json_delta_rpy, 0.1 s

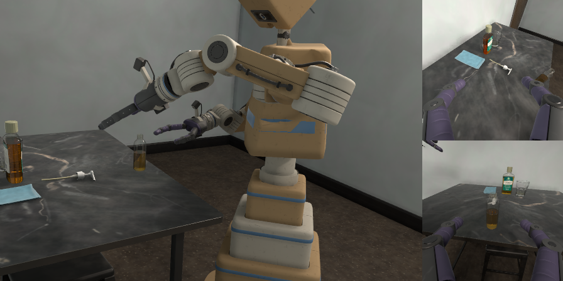R 363 78 95, 60 77 -20, 79 -61 1, 97, tips 0 -58 146, 0 55 147. L 363 452 234, 79 -28 -54, -24 -96 14, 96, tips 0 58 146, 0 -55 147. Camera -30 1351 460, 19 -95 -27, -98 -21 6

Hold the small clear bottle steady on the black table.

{"right": {"grip": 0.65, "thumb": {"thumb_x": 0.0, "thumb_y": 2.7, "thumb_z": 0.0}, "index": {"index_x": 0.0, "index_y": -3.5, "index_z": -0.1}}, "left": {"position": {"x": 20.8, "y": -2.5, "z": -7.9}, "rotation": {"roll": 0.2, "pitch": 1.2, "yaw": 3.0}, "grip": 0.66, "thumb": {"thumb_x": 0.0, "thumb_y": -2.3, "thumb_z": 0.0}, "index": {"index_x": 0.0, "index_y": 3.7, "index_z": 0.0}}}
